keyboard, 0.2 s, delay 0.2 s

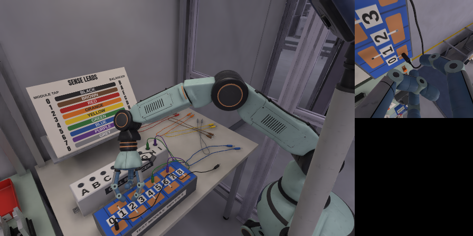R -143 564 391, 7 76 -64, 2 -65 -76, 28, tips 0 28 102, 17 9 146, -17 9 147. Base. Camera 742, 2 54 84, 100 -3 0

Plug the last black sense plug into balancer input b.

> d38 f4 w33 i10 e6 l6 x1
